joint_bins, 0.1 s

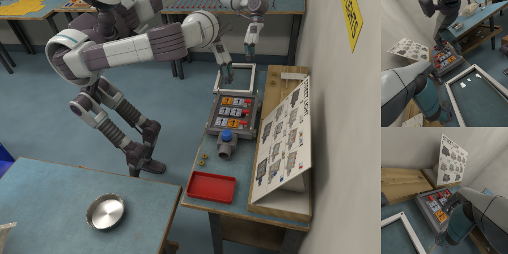R joints 137 0 -107 102 -96 104 -29, 620 153 961, 2 -3 -100, 60 -80 3, 66, tips 22 11 153, 33 98 155, 9 97 154. L joints 131 68 -105 96 127 -63 -64, 693 350 957, 1 -2 -100, -15 99 -2, 32, tips 24 -22 137, 24 -94 138, 8 -54 93. Torso joints 394. Base. Camera 995 -906 1769, -35 61 -71, 91 39 -12

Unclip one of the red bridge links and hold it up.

127 131 127 125 128 129 129 101 128 131 128 128 125 128 128 125 128 128 128 128 128 129 128 127 65 128 128 128 129 129 126 128 128 128 128 128 128 128
